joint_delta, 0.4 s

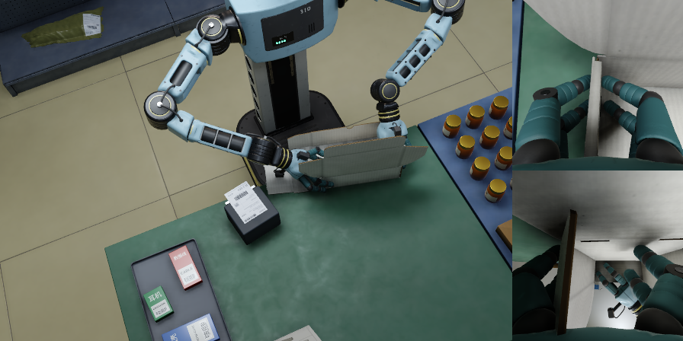R joints 76 60 -96 110 -78 25 57, 501 -84 810, 34 73 -59, -92 40 -3, 83, tips 19 -47 131, 19 51 129, -19 44 131, -19 -47 131. L joints 91 45 -110 114 -146 55 -11, 569 116 815, 72 -14 -68, -23 -97 -3, 6, tips 19 11 127, 19 -11 129, -19 -11 129, -19 16 127. Torso joints 575. Base. Camera 1303 -438 2368, -50 9 -86, 37 92 -12

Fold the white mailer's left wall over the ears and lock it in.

R538526490533431535533523t500488500i500512502m500514500r500483499 L496519501515480506511494t500499499i500514493m500515492r500500500 B500500500
